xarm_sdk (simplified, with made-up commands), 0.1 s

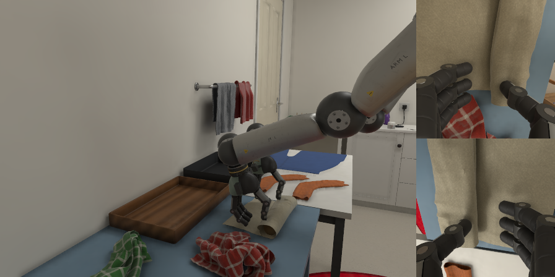R 519 -119 44, -29 14 -95, 96 1 -29, 36, tips 0 -28 145, 23 26 146, 0 26 146, -23 26 146. L 522 64 45, -30 -13 -95, -95 0 30, 36, tips 0 28 145, 23 -26 146, 0 -26 146, -23 -26 146. Camera 283 869 448, 43 -88 -19, -90 -44 0
right.set_servo_cartesian([519.2, -119.0, 44.0, -162.7, -8.1, 87.8])
right.set_gripper_position(240)
right.move_thumb(0.0, -27.6, 145.0)
right.move_index(23.0, 25.6, 146.4)
right.move_middle(0.0, 25.7, 146.4)
right.move_ring(-23.0, 26.1, 146.4)
left.set_servo_cartesian([521.6, 64.1, 45.0, 162.3, -7.3, -87.8])
left.set_gripper_position(241)
left.move_thumb(0.0, 27.9, 144.6)
left.move_index(23.0, -25.7, 146.4)
left.move_middle(0.0, -25.7, 146.3)
left.move_ring(-23.0, -26.0, 146.4)

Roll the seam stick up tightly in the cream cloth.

right.set_servo_cartesian([519.1, -119.0, 44.1, -162.7, -8.1, 87.8])
right.move_thumb(0.0, -27.3, 145.1)
right.move_index(23.0, 25.7, 146.7)
right.move_middle(0.0, 25.5, 146.6)
right.move_ring(-23.0, 25.8, 146.8)
left.set_servo_cartesian([521.5, 64.2, 45.0, 162.3, -7.3, -87.8])
left.set_gripper_position(243)
left.move_thumb(0.0, 27.4, 144.5)
left.move_index(23.0, -25.4, 146.3)
left.move_middle(0.0, -25.8, 146.2)
left.move_ring(-23.0, -25.7, 146.3)
